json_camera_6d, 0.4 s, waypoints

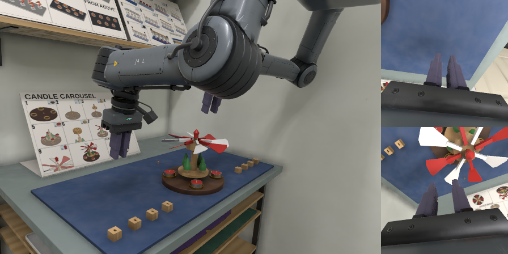R 67 -62 855, -22 90 38, -80 6 -60, 30. L -198 71 680, -20 93 29, -63 10 -77, 15. Base. Camera 1203, 7 -98 -19
{"right": {"position": [0.067, -0.062, 0.855], "rotation": [0.557, 0.440, -0.705, -0.801, 0.057, -0.596], "gripper": 0.030}, "left": {"position": [-0.198, 0.071, 0.680], "rotation": [0.748, 0.344, -0.567, -0.631, 0.104, -0.769], "gripper": 0.015}, "base": [0.000, 0.000, 0.000]}

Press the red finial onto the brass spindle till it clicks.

{"right": {"position": [0.069, -0.064, 0.858], "rotation": [0.556, 0.440, -0.705, -0.801, 0.060, -0.595], "gripper": 0.030}, "left": {"position": [-0.198, 0.071, 0.680], "rotation": [0.749, 0.344, -0.566, -0.630, 0.105, -0.769], "gripper": 0.015}, "base": [0.000, 0.000, 0.000]}
